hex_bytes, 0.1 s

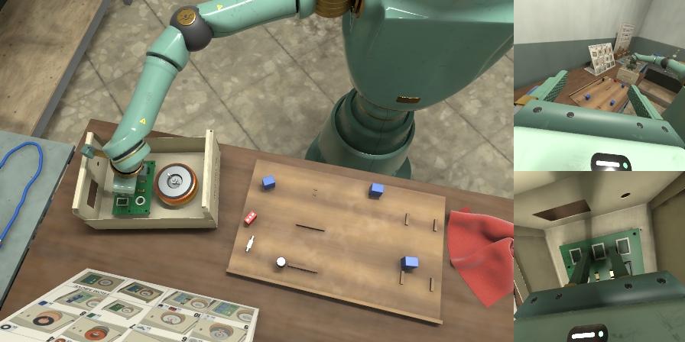R -364 857 337, -35 94 -1, 0 1 100, 34. L 588 488 298, -91 13 -40, -40 6 92, 110. Camera 892, -4 92 40, 100 4 0

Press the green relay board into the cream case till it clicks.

800801800800800800B5A800800800800800800000
